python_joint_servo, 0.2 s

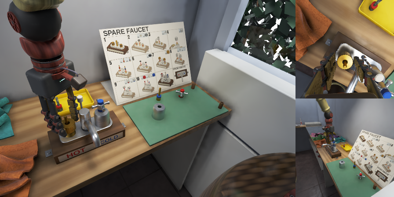R joints -43 24 38 87 0 30 -11, 441 385 967, 1 0 -100, 82 -57 0, 48. Torso joints 380. Camera 57 256 1350, 76 -20 -62, -19 -98 9
arm.servo_j([-0.755, 0.419, 0.672, 1.517, -0.007, 0.524, -0.198])
arm.gripper.move(0.048)
torso.move(0.380)

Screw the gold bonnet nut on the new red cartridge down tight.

arm.servo_j([-0.754, 0.420, 0.672, 1.517, -0.005, 0.523, -0.376])
arm.gripper.move(0.054)
